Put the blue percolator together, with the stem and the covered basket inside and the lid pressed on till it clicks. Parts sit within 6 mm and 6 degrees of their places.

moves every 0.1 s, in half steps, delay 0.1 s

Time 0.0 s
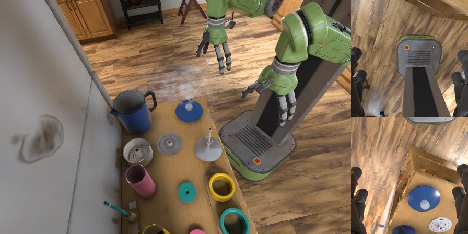C552 R527616409500600500556500417126t518426647i518574647m482574647r482426647e584580452 L561616344500600500444500583126t518574647i518426647m482426647r482574647e630580365

hold
R503494501 L503494501
R503480501e500480500 L503480501e500480500
R503462501e500464500 L501462502e500464500
R500452500e499454498 L500452500e497456499
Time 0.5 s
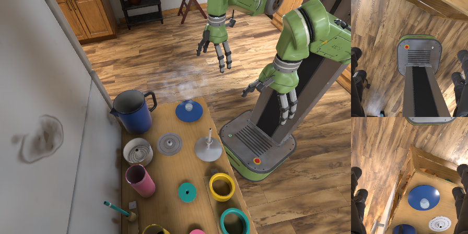C552 R527613409500600500556500417126t518426647i518574647m482574647r482426647e584579452 L561613344500600500444500583126t518574647i518426647m482426647r482574647e630579365

R500456500e500456500 L502456499e500456500
R500466500e500466500 L503466501e500466500
Re500484500 L501482502e500482500
hold
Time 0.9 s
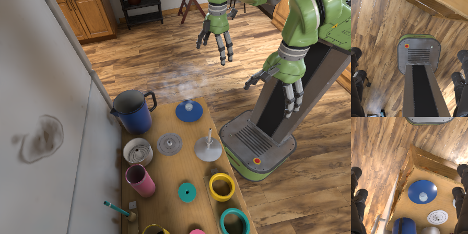C552 R527605409500600500556500417126t518426647i518574647m482574647r482426647e584570452 L561605344500600500444500583126t518574647i518426647m482426647r482574647e630570365

R503500501
hold
hold
B501501500
B506505497
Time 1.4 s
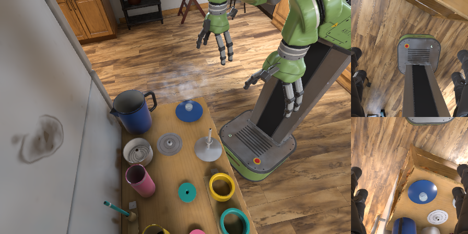C552 R527605409500600500556500417126t518426647i518574647m482574647r482426647e584570452 L561605344500600500444500583126t518574647i518426647m482426647r482574647e630569365

B516512491
B528521484
B539529479
L495506485 B547535475
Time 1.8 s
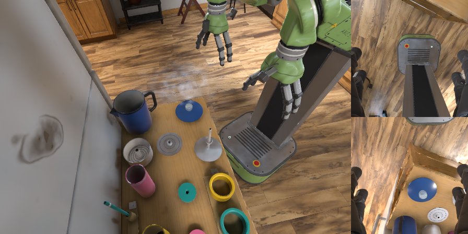C552 R525605406500600499554499416126t518426647i518574647m482574647r482426647e583570446 L557604341500600499446501584126t518574647i518426647m482426647r482574647e626569358

B551538473
B551538473
B548535474
B542530477
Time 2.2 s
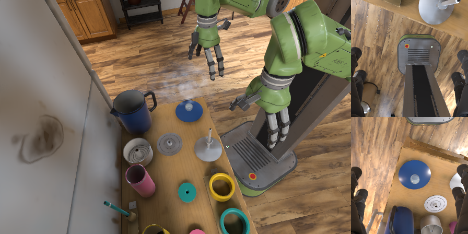C552 R515605387500600500547500412126t518426647i518574647m482574647r482426647e576570425 L542605319500600500453500588126t518574647i518426647m482426647r482574647e613570334

B533524482
B522517488
hold
hold
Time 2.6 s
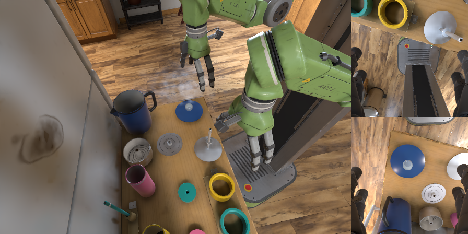C552 R507605376500600500543500410126t518426647i518574647m482574647r482426647e571570411 L530605307500600500457500590126t518574647i518426647m482426647r482574647e602569318

hold
hold
hold
hold
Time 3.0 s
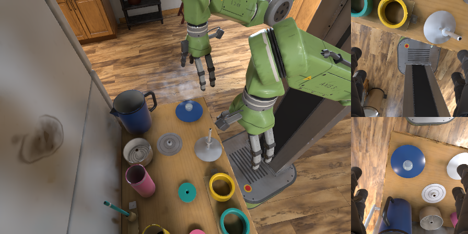C552 R508605378500600500542500409126t518426647i518574647m482574647r482426647e571570411 L532604309500600500458500591126t518574647i518426647m482426647r482574647e602569318

hold
hold
hold
R504498504
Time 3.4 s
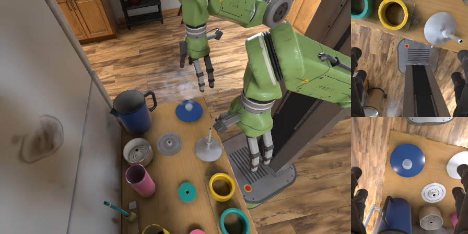C552 R507605376500600500542500409126t518426647i518574647m482574647r482426647e570570411 L530605307500600500458500591126t518574647i518426647m482426647r482574647e602569318

hold
R495502494t500505500i500495500m500495500r500505500 L503500496
R479508481500502500500 L504502485
R462516465500506500500t500504500i500496500m500496500r500504500 L505502466
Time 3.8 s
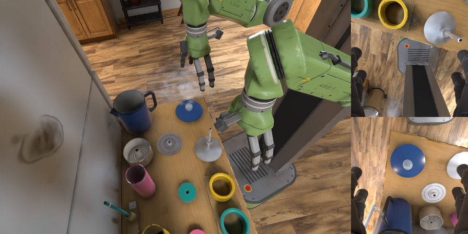C552 R507605377500600500542500409126t518427647i518572647m482572647r482428647e570570410 L531605308500600500458500591126t518574647i518426647m482426647r482574647e602570318

R446522451500508500500t500501501i500497501m500497501r500503501 L509504446
R434522439500510500500t500512503i500482504m500482504r500518504 L513506433
R425514430498510501500t500502500i500499500m500499500r500501500 L515506423
R420508426499510503500t500508501i500487502m500487502r500513502e417502445 L515506419
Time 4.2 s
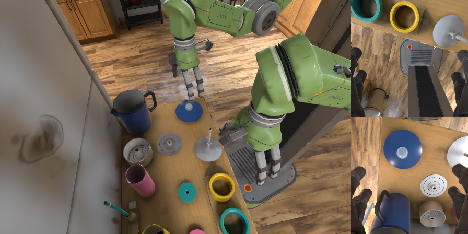C552 R497609368501600501538500407114t518434648i518564648m482564648r482436648e558573404 L532606298500600500458500591126t518574647i518426647m482426647r482574647e602569317

R420502424499510503500t500495498i500508497m500508497r500492497e420486442 L515506423
R420502424499510503500e420480442 L515506437
R420500424497512504500e420480444 L512502456
R419500427497512504500e421484441 L507500474
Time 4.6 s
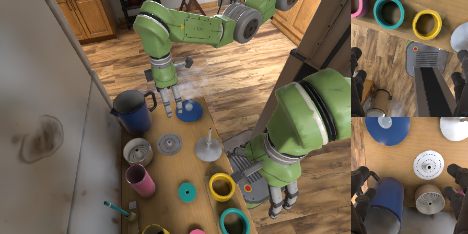C552 R480611352501600501531501405112t518435647i518563648m482563648r482437648e541571392 L535607282500600501458499591126t518574647i518426647m482426647r482574647e600569315

R419500427497510504500e418486438 Le496500496
R419502427497510504500
R418502425497512504500
R426518432497510504500
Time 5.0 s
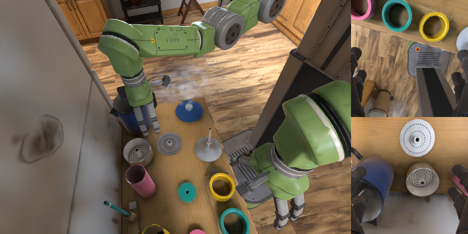C552 R463612336501600501524501403118t518433647i518567647m482567647r482433647e524567379 L536607279500600500458500591126t518574647i518426647m482426647r482574647e600569314

R442546446497508504500 L503500501
R462572465
R483582484496502502500
R496574497
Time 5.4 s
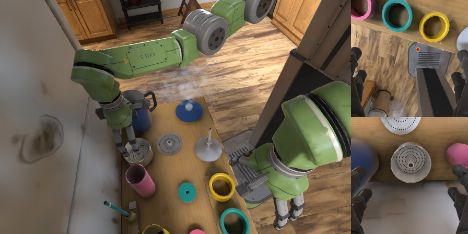C552 R450620325501600501518501402118t518433647i518567647m482567647r482433647e513564370 L536608279500600500458500591126t518574647i518426647m482426647r482574647e600570315

R502558504
R502536504
R501516502
hold
